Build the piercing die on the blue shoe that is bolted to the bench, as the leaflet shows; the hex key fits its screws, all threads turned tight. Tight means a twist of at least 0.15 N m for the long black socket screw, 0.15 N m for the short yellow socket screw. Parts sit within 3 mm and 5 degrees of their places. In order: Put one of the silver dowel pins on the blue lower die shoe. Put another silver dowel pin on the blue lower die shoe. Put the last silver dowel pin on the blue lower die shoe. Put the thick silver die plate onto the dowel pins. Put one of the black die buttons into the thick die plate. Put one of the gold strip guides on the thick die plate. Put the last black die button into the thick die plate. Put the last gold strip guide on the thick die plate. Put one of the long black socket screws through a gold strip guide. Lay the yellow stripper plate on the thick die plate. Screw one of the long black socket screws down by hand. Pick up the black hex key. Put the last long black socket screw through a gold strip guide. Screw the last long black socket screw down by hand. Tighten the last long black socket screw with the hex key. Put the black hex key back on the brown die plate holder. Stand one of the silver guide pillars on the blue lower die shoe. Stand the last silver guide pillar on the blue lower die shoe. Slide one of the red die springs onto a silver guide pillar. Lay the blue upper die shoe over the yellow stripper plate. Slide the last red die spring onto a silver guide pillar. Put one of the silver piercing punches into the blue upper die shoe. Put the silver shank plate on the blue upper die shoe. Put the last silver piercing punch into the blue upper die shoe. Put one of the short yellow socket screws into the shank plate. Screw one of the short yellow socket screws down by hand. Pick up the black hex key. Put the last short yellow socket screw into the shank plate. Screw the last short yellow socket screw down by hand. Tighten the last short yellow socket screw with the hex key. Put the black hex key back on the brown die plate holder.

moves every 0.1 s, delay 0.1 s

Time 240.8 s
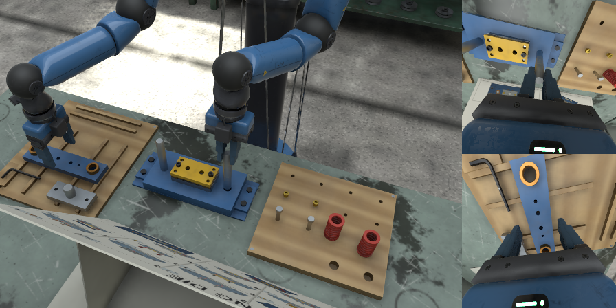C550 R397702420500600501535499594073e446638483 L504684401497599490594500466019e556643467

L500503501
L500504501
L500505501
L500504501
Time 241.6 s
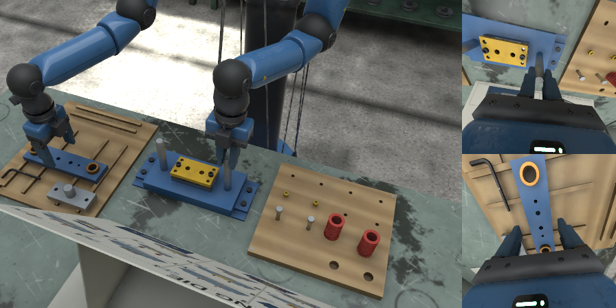C550 R397702420500600501535499594073e446638483 L504689401497599490594500466019e556643467

L500503501
L500503501
L500502501
hold
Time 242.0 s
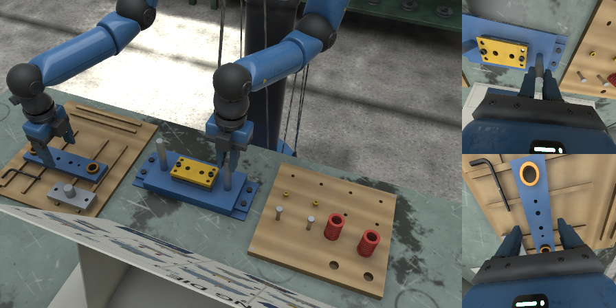C550 R397702420500600501535499594073e446638483 L504691401497599490594500466019e557643468

L500501500
hold
hold
L500500500500500500511
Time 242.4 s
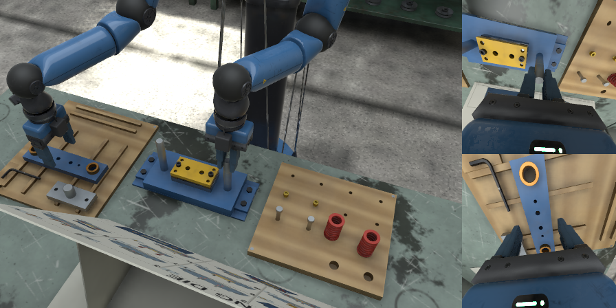C550 R397702420500600501535499594073e446638483 L504691401497599490594500466019e556643468

L500499500
L500498500
L500496501
L500487501
L502479500500500500523
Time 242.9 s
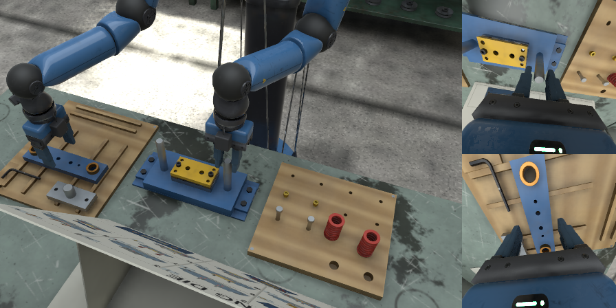C550 R397702420500600501535499594073e446638483 L504690401497599490594500466030e556643468

L508479496
L516484492
L528491486501500500500
L538499480502500500500
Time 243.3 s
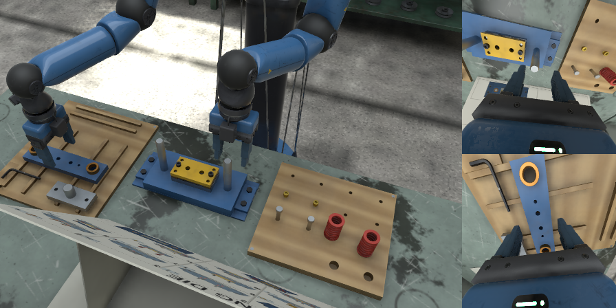C550 R397702420500600501535499594073e446638483 L507682399497599490594500466053e557643466

L543507477503500499500
L545511477
L546512477502500499500
L546513477502501499500
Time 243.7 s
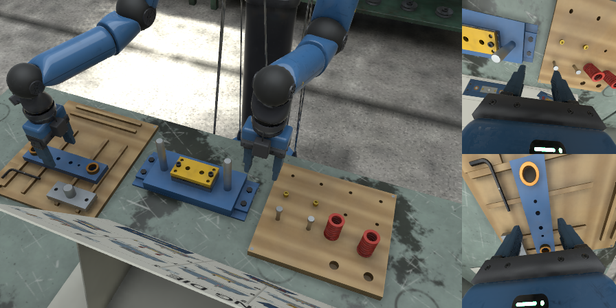C550 R397702420500600501535499594073e446638483 L528685388497600494594501466053e565643462

L545513476502501499500
L545513477502500499500
L544512477
L543512478501500498500
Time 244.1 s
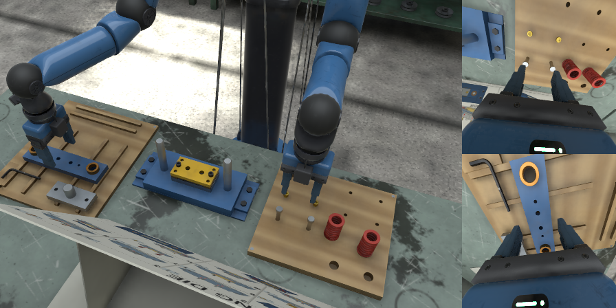C550 R397702420500600501535499594073e446638483 L546690379498600498594501465053e569642457

L536510482502500498500
L527507487
L517504491
L509502495
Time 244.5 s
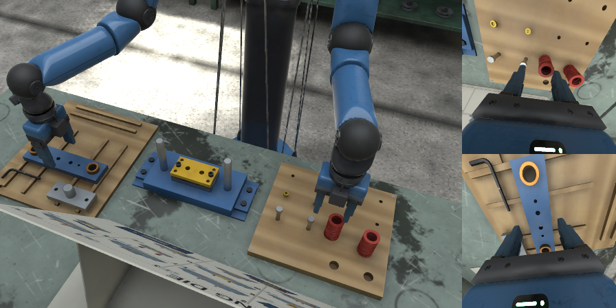C550 R397702420500600501535499594073e446638483 L562695371499600500594501465053e574639451

L504501498
hold
L500500500
hold
hold
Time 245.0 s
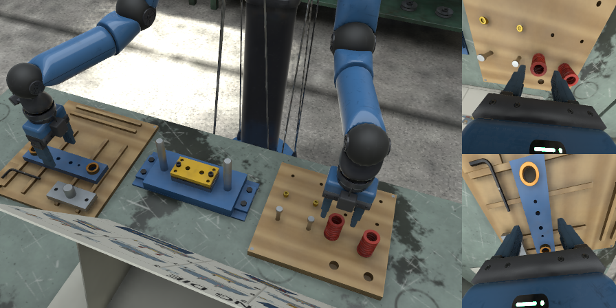C550 R397702420500600501535499594073e446638483 L565696370500600500594500465053e574638449

L500509502
L500518503501499500500
L500520503
L500516500
